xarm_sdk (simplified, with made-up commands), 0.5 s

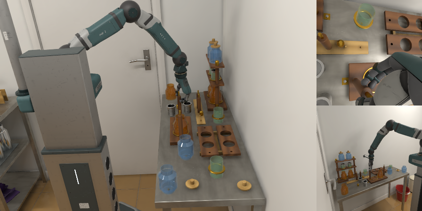R 334 -471 159, 41 44 -80, -54 -59 -60, 24, tips 15 27 124, 24 64 125, 7 69 125. Base. Camera -1188 -505 847, 90 9 -43, 6 -99 -9
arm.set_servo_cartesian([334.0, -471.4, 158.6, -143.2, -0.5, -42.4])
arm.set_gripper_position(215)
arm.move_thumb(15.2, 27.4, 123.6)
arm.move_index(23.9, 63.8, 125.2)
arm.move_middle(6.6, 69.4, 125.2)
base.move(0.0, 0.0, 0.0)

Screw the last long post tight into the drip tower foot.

arm.set_servo_cartesian([332.3, -469.1, 158.4, -143.0, -0.1, -107.0])
arm.set_gripper_position(83)
arm.move_thumb(16.1, 41.1, 120.3)
arm.move_index(22.9, 57.4, 123.3)
arm.move_middle(6.0, 59.7, 122.1)
